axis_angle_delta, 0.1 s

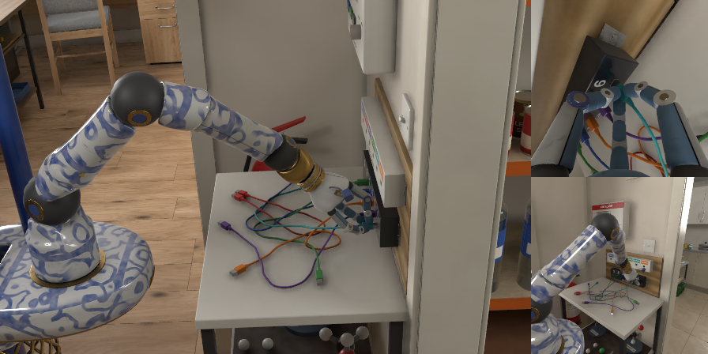R 703 52 953, 70 3 -71, -71 -4 -70, 7, tips 0 -7 145, 13 7 146, -12 6 147. Base. Camera 553 -1216 1763, -4 88 -48, 100 1 -6

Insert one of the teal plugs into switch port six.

position: 0.4 0.0 0.0; rotation: -0.15 -0.97 0.17 0.1; gripper: 0.0; thumb: 0.0 0.1 -0.1; index: -1.7 -0.5 -0.9; middle: 1.8 -0.5 -1.0
base: 0.0 0.0 0.0
